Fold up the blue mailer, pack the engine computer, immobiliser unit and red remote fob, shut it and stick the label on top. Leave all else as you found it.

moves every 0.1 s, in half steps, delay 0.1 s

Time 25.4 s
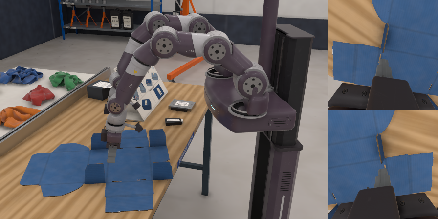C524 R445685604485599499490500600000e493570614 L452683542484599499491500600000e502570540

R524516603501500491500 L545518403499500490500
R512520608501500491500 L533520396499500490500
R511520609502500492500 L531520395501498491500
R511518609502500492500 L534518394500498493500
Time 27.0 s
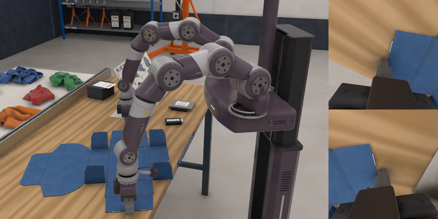C524 R454706651500600500490500599000e487587645 L470705497500600500490500600000e502587509

hold
hold
R505500496500502500500 L497498501
R508500491 L496498502500502500500
R510500487 L499498506
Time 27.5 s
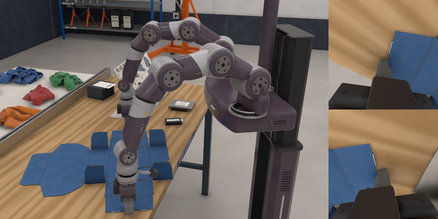C524 R454706651500600501491499600000e487586645 L469705497500600500491500600000e502587509

R508500486 L502498508
L503498507
L503498507
hold
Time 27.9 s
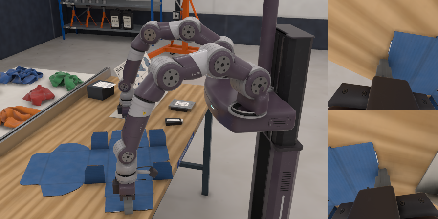C524 R455706650500600501491499600000e487586643 L469705498500600499491501600000e502587510

hold
R505480489 L503480511
R506462487 L501462514
R507454481 L502454520
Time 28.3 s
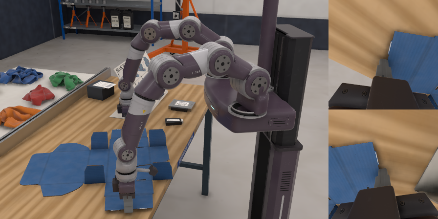C524 R455703650500600502491498600000e488585643 L469702498500600498491502600000e502585510

R507456474497500498500 L503456525
R508460467 L501460533
R507464462 L501464538
R508470456 L499470544
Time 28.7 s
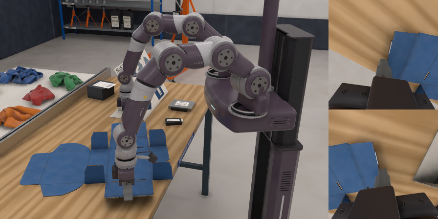C524 R455694646500600502491498600000e490576640 L469692502500600498491502600000e504577513

R508476451 L499478548
R510488445 L498486553
R509498442 L497496555
R507504446 L497504555
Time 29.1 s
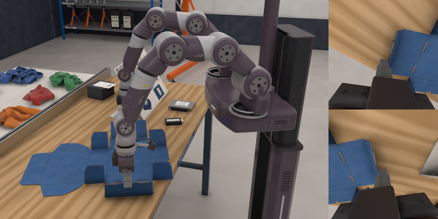C524 R457689636501600501491499600000e492570634 L468687511500600499491501600000e504571519

R506502448 L497506555
R509516440 L498518562
R509530440 L498530562
R505530477 L500530523
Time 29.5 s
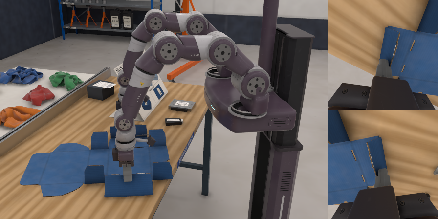C524 R458691624500600501491499600000e491571627 L467690523500600499491501600000e503572527

R500522523 L505522477
R497524547 L507524453
R497532547 L507532453
R498538534 L505536468
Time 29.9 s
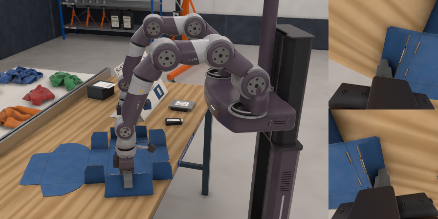C524 R457697628501600500491500600000e490576628 L467696519500600500491500600000e501577525

R500538519 L501536482
R500530507 L502530492
R502522501 L504522498
R501514498 L502514501
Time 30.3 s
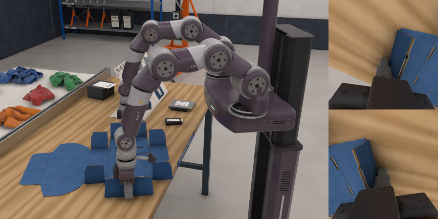C524 R457705632501600500491500600000e487583631 L468703516500600500491500600000e500584522

R503510499 L502510501
L500506500
R502504501
hold
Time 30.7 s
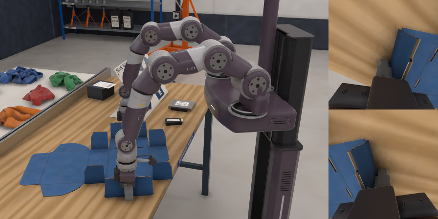C524 R457706632500600500491500600000e487585631 L468705516500600500491500600000e499586522

hold
R501502498 L500500504
R500500496 L498498508
R501500491 L497498512
R503500488 L498498511
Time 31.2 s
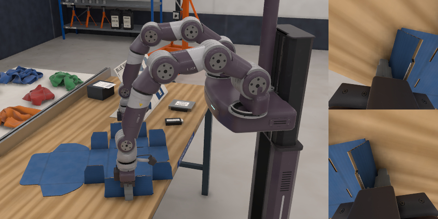C524 R457706632501600500491500600000e487585631 L468705516500600500491500600000e499586522

L500498507
hold
R503500495 L502498504
hold
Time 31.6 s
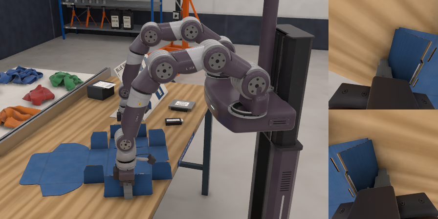C524 R457706631500600501491499600000e487585630 L467705517500600500491500600000e499586523

R503498495 L502496504
R503490495 L502488504
R503478495 L501478505
R502466492e500470496 L500468507e504488505
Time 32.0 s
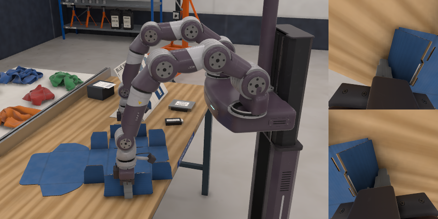C524 R457705630501600501491499600000e487584630 L467703517500600499491501600000e499585523

R505462489 L501462510
R504458481 L500456516
R505454477 L500454523
R505454473 L498454529
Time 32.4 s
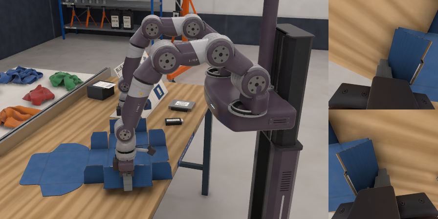C524 R457697628500600501491499600000e488577629 L467695519500600499492501600000e501579524

R505458468 L499458532
R506464464 L498464534
R506472464 L499470537
R505482456 L497482543
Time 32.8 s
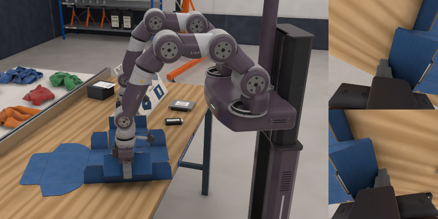C524 R458689622500600501491499600000e491570625 L466687526500600499492501600000e503572529

R507496450 L498496550
R505508445 L497508555
R505514445 L496514553
R507512450 L496512549
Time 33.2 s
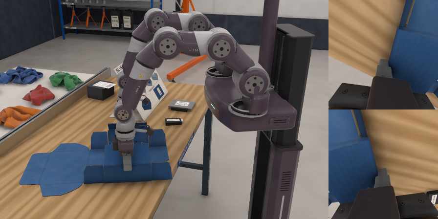C524 R458688612501600501491499600000e492569618 L466687536500600500491500600000e503571535

R507508462 L499510539
R503508495 L503508507
R499508532 L505508468
R495506570 L508506430
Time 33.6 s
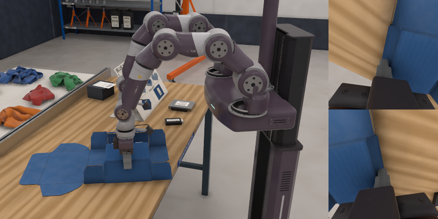C524 R459691607501600501491500600000e492571614 L465689540500600500491500600000e502573540

R493504592 L510506410
R493502589 L510502410
R495496574 L508496425
R499494544 L506494455
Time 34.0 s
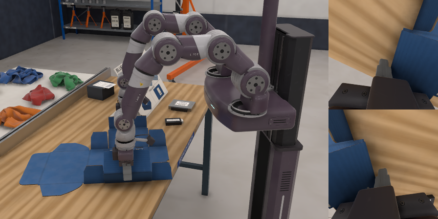C524 R457692624501600500491500600000e490572625 L467690523500600501491499600000e503573529

hold
hold
R502500501
hold
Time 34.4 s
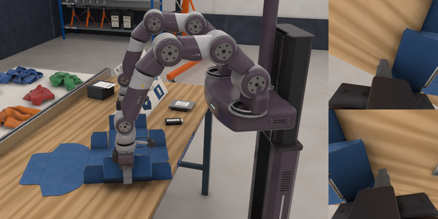C524 R457691628501600500491500600000e490572629 L467690520500600500491500600000e503573525

hold
hold
L503496499
hold
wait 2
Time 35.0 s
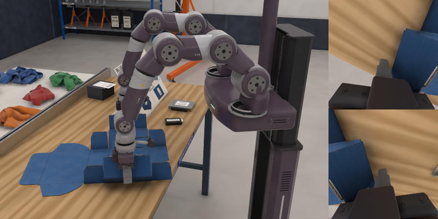C524 R457691628501600500491500600000e490572629 L467689519500600500491500600000e503573525

R518486516500500496500 L502478492
R539476528502500489500 L501454487
R566474531501500487500 L500428488
R590478524501500487500 L500412500500504500500
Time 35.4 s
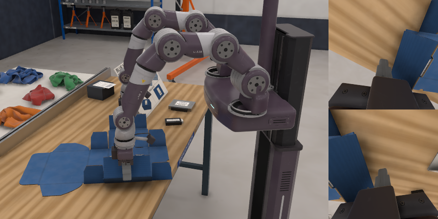C524 R462688632505600501491500600000e491569631 L467683518500600500491500600000e505569524

R604486509501500487500 L499402521500526500500
R613494496502502485500 L496404545500552500500
R613500484502502485500 L494434576501564498500
R607504474501500487500 L493470601499566497540
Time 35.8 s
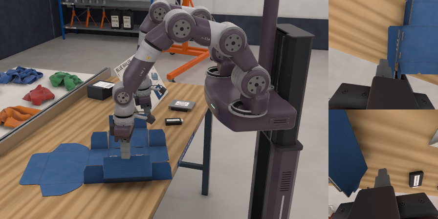C524 R484686633515599502492500600000e496563632 L466664524499600500516500599000e512556528

R592514456500500488500 L492490614501568498540
R578524440 L492498617501568498540
R564528429 L492504617501568498540
R546528428 L493516612502566501540
